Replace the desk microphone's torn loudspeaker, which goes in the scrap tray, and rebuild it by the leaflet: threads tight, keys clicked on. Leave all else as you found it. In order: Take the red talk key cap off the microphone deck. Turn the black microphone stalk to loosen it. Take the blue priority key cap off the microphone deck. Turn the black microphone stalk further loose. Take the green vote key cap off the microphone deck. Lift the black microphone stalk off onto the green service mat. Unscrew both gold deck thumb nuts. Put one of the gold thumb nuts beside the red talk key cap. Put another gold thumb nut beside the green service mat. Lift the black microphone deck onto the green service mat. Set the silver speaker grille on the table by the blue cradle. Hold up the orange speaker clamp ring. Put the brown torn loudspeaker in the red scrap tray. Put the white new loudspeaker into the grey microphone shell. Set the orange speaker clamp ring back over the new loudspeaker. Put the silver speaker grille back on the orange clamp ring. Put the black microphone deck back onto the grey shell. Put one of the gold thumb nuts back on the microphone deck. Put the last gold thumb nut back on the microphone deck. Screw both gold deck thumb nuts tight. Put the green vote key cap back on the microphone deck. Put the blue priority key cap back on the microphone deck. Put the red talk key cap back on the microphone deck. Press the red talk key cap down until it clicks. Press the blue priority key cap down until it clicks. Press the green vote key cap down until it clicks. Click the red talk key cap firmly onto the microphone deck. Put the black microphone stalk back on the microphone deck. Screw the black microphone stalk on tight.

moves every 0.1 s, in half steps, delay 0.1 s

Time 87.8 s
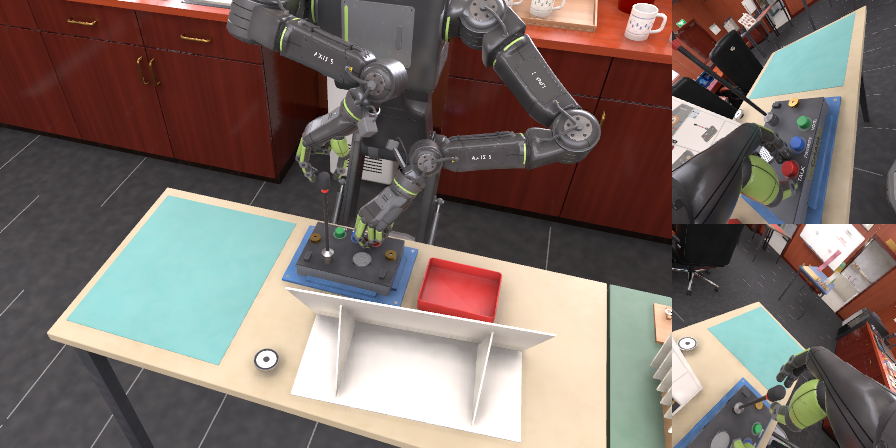C544 R494675466501600501401501513029t515525624i524569625m506568625r490540566l478539560e463617513 L520732481500600501590499544027t515474624i523432625m506432625r490459566l479461560e618673491

R499504502t500505500i500495500m500495500e499512497 Li500504500m500504500
Rt500505500i500495500m500495500e499512497 Lt500497500m500504500
Rt500504500i500495500m500495500 Lt500502500i500504500m500504500
R498498504t500504500i500495500m500495500 Lt500499500i501500500m500501500
